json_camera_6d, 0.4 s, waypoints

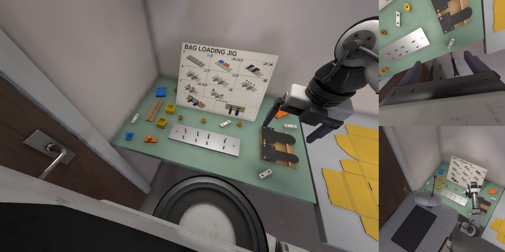R 271 11 383, 0 60 80, 89 37 -27, 103. Base. Camera 1376, 0 -59 -81
{"arm": {"position": [0.271, 0.011, 0.383], "rotation": [0.461, -0.712, 0.530, 0.888, 0.372, -0.272], "gripper": 0.103}, "base": [0.000, 0.000, 0.000]}

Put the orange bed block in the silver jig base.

{"arm": {"position": [0.330, -0.012, 0.473], "rotation": [0.868, -0.403, 0.290, 0.496, 0.699, -0.515], "gripper": 0.103}, "base": [0.000, 0.000, 0.000]}
